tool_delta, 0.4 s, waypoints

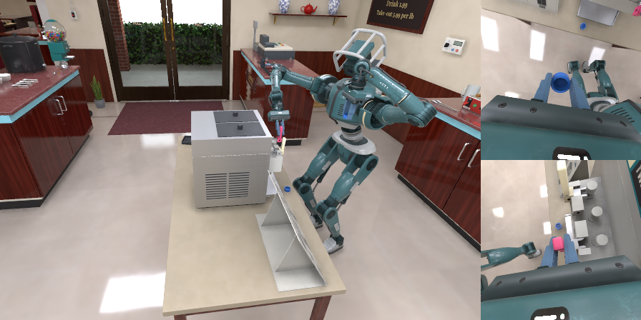R 242 643 1354, 13 80 -58, -98 0 -22, 13. L 492 448 1153, -6 100 0, -15 -1 99, 34. Base. Camera 944, 2 52 86, 100 -3 0

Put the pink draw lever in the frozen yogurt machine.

R502509501494499507487 L500500499500500500467 B500500500
